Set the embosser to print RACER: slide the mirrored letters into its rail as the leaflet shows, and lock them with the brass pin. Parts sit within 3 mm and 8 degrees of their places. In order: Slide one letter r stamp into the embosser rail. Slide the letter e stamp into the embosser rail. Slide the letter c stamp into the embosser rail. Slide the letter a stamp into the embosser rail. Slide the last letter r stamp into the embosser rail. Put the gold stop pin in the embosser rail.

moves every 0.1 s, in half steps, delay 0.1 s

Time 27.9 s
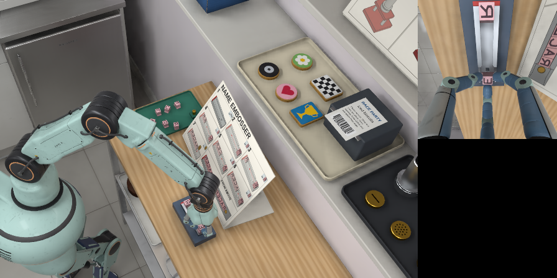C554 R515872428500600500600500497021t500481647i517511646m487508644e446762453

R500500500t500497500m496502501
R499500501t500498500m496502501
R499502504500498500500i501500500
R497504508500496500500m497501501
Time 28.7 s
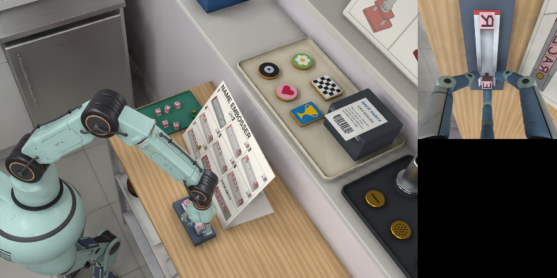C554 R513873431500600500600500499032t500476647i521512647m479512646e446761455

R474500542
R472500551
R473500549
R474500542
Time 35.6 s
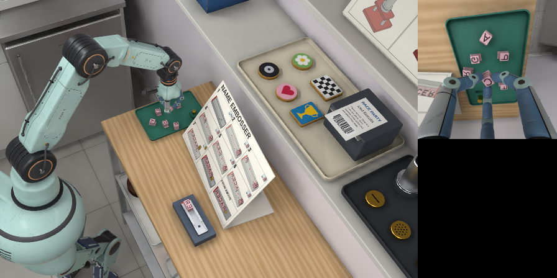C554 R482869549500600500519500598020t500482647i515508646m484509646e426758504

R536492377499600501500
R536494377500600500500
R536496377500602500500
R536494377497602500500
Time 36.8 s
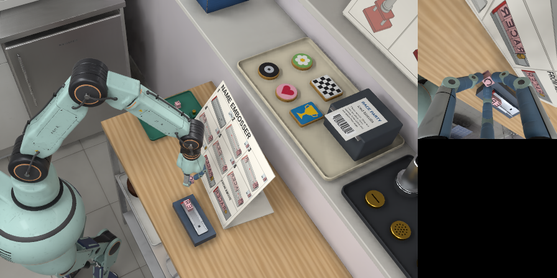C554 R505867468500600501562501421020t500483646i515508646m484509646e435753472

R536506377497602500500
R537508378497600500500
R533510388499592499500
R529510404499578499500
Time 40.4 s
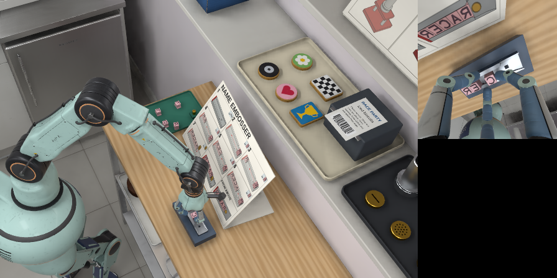C554 R507873442501600500450500414033t500476646i521512646m479512647e441756461

R496500510
hold
hold
hold
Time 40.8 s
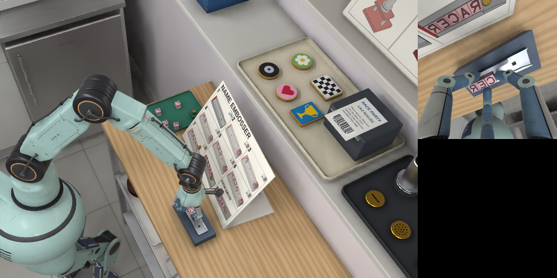C554 R506873445501600500450500414033t500476646i521512646m479512647e440755462

R500490497
R501478496
R499470507500494500500
R493468524500488500500
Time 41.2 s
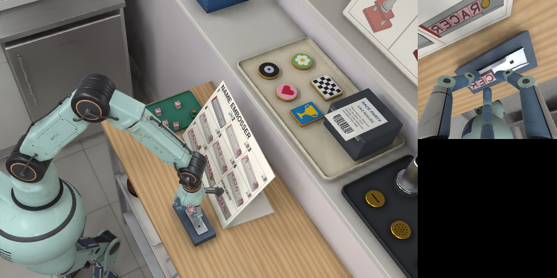C554 R506870444500600500450500413033t500476646i521512646m479512647e439755462

R479476552499478501500
R467486578500468500500
R459494600500460500500
R456498609501458501500
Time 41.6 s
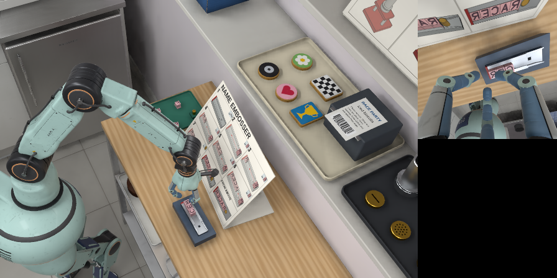C554 R500865458501600500468500405033t500476646i521512646m479512647e433750467

R454502610501456501500
R453504612501456501500
R452504613501456501500
R453506614501456501500
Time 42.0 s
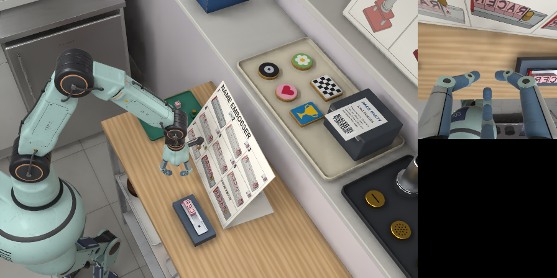C554 R490866482500600499501499400033t500476646i521512646m479512647e425747477

R454508613501454501500
R454510613501454501500
R454510613501456501500
R453512614503456500500
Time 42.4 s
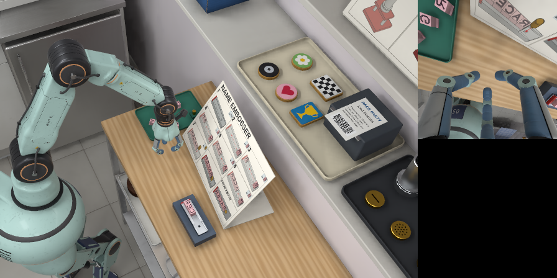C554 R480867507500600499534499406033t500476646i521512646m479512647e420746485

R454514613503456500500
R454516610501456501500
R459518603501458501500
R464518589501464501500
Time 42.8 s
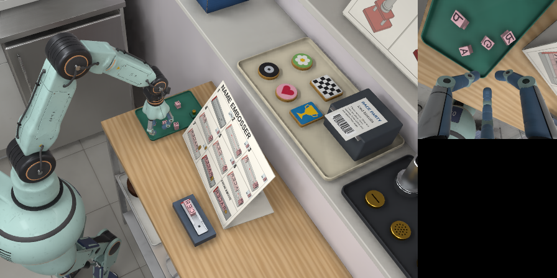C554 R470871531500600499563499422033t500476646i521512646m479512647e418748494

R474516565501474501500
R484512541503484500500
R493508518
hold
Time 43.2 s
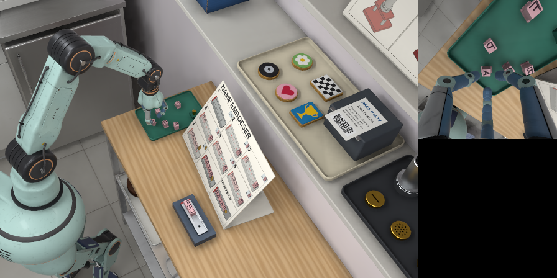C554 R465874543500600500576500435033t500476646i521512646m479512647e418751501

R500500500
hold
R500502500
R500512500
R500522497
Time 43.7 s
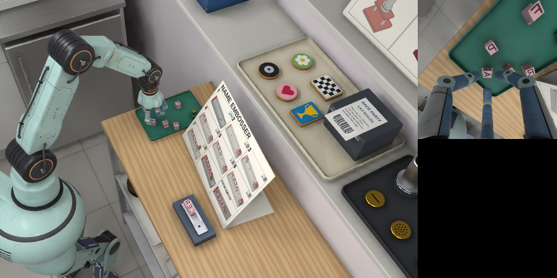C554 R465874543500600500576500434033t500476646i521512646m479512647e418752501

R501526499
R500526500
R500520500t500502500i497498499m504498499
R500512500t500503500i497499500m502499500
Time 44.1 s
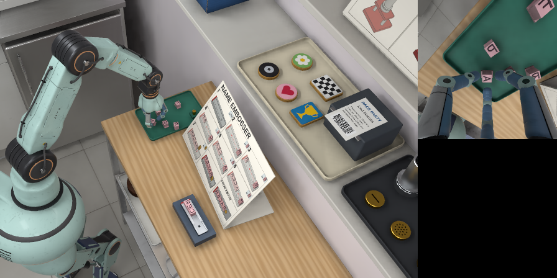C554 R465878543500600500575500434033t500476646i521512646m479512647e420754503

R499506499t500502499i497498499m503498499
Rt500499500i501501500m499500500
Rt500502499i498499499m503498499
Rt500503501i497498501m503498501
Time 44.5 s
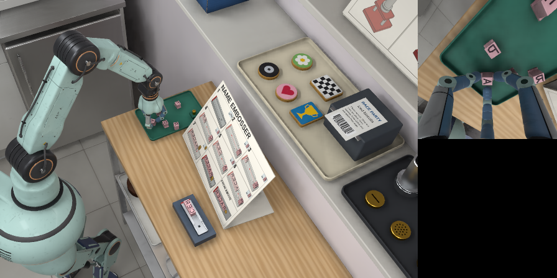C554 R465881543500600500575500434028t500478646i519511646m481511646e420754503

Ri497498501
Rt500503501i497498501m503498501
Rt500501499i499499499m502499499
Rt500502499i497498498m503498498
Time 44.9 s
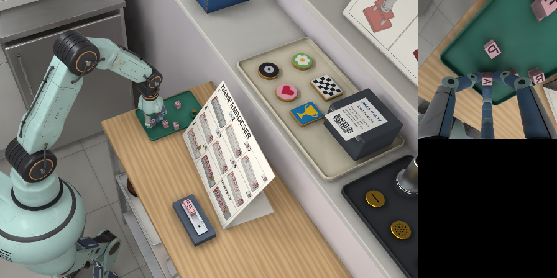C554 R465881543500600500575500434021t500481647i516510647m485508647e420754503

R500494500t500503499i496497498m504498498
R500484500
R500470500
R500462500t500503499
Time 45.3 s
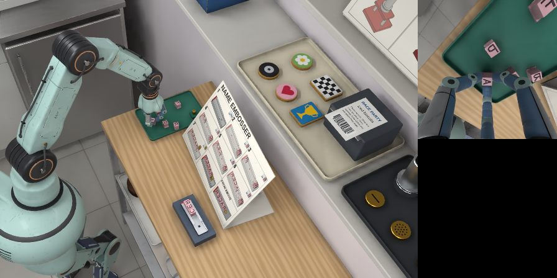C554 R465878543500600500576500434018t500481647i515509646m487507645e420754503

R500464500
R500472500
hold
R500496500
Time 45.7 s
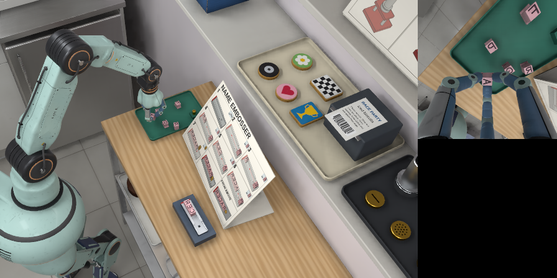C554 R465871543500600500575500434018t500481647i515509646m487507645e417751500

hold
hold
R507492487500496500500
R514486469500492500500
R527482442500490500500
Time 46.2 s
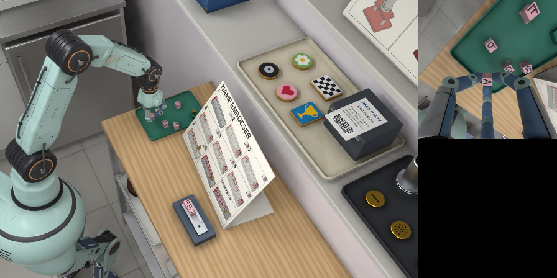C554 R466871542500600500576500435018t500481647i515509646m487507645e416750499

R536482417500486500500
R546482398500482500500
R551484387499480501500
R554486381497480500500
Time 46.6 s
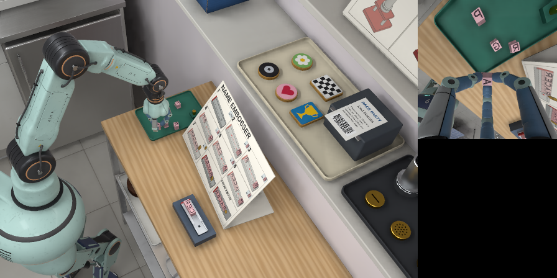C554 R473867525500600501583500444018t500481647i515509646m487507645e416747491

R553490380499478499500
R551492379499478499500
R554494379497480500500
R556498380497480500500
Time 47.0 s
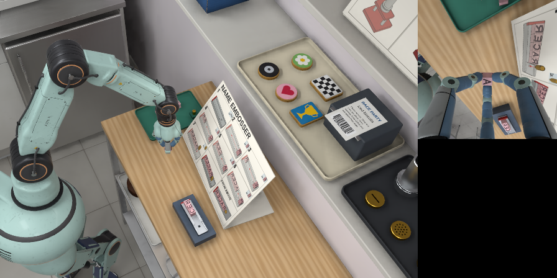C554 R483864503500600501590500456018t500481647i515509646m487507645e420745483

R554500379497478500500i498497499m501499500
R554502379497478500500
R556502380499480499500
R554506379499480499500
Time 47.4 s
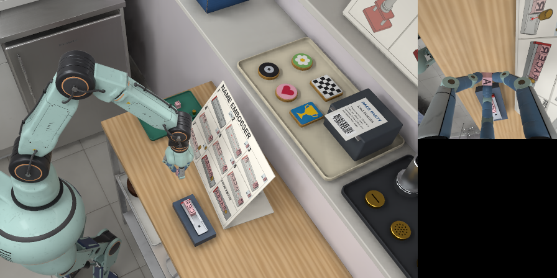C554 R496864473500600501596501472018t500481647i516509646m487507646e427748474

R554508379499478499500
R554512381497478500500
R553514383497480500500
R550518391499482499500
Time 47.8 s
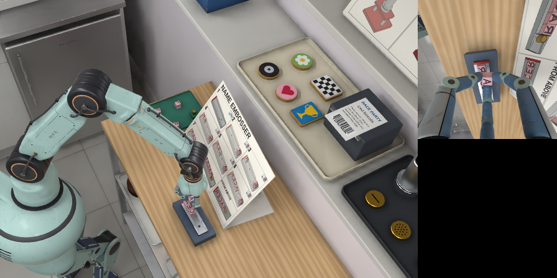C554 R507865447500600501599501488018t500481647i516509646m487507646e438754463

R543520404499484499500
R531518432499488499500
R520516458499492499500
R509510483
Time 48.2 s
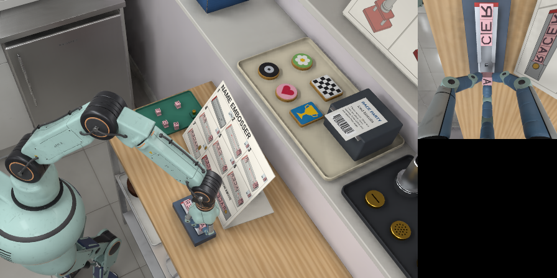C554 R516869428499600501600501499018t500481647i516509646m487507646e446762452

R501504496499498499500
R500500500
hold
hold
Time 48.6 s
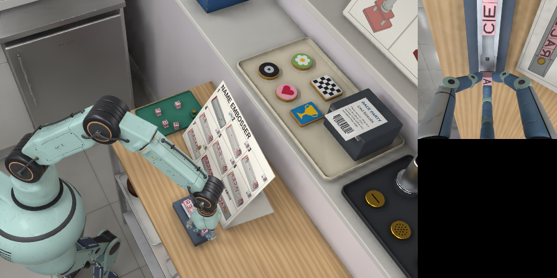C554 R517870424500600500600500502018t500481647i516509646m487507646e447763451

R500504500
R499508501
R499510501
R499510501
R496506507
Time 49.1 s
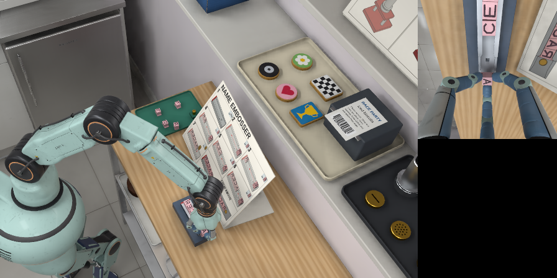C554 R517872424500600500600500502018t500481647i516509646m487507646e448764451

R491502514
R489500520
R489500520i498498499m501499499
R493500513t500501500i499499500
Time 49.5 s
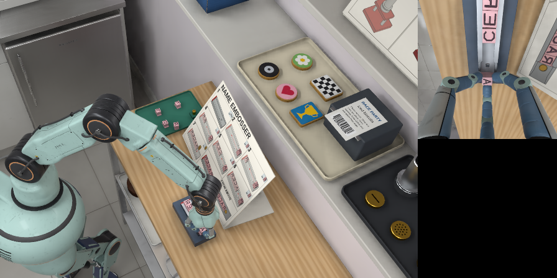C554 R516873427500600500600500502018t500481647i516509646m487507646e447763452

R496500507t500499500i501501500m499501500
Rt500497500i503502500m497502500
Rt500495500i505503500m495503501
Rt500494500i505502500m493504501
